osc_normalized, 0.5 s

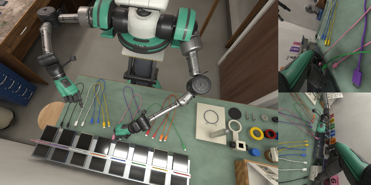R 476 -278 236, 34 -16 -93, 43 90 0, 72, tips 15 -12 123, 15 105 124, 6 44 74, -10 40 66, -22 38 60. L 584 -22 37, 48 -9 -87, 12 99 -3, 5, tips 17 -33 106, 18 -60 108, 7 -46 62, -10 -43 55, -22 -42 50. Base. Camera 671 110 909, -41 -9 -91, -20 98 0

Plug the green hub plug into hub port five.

[0.000, 0.000, 0.000, 0.000, 0.000, 0.000, -0.50, 0.000, 0.000, 0.000, 0.000, 0.000, 0.000, 0.000, 0.000, 0.000, 0.000, 0.000, 0.000, 0.000, 0.000, 0.000, 0.013, -0.002, 0.005, -0.002, 0.000, -0.004, 1.00, 0.000, 0.000, 0.000, 0.000, 0.000, 0.000, 0.000, 0.000, 0.000, 0.000, 0.000, 0.000, 0.000, 0.000, 0.000, 0.000, 0.000, 0.000]
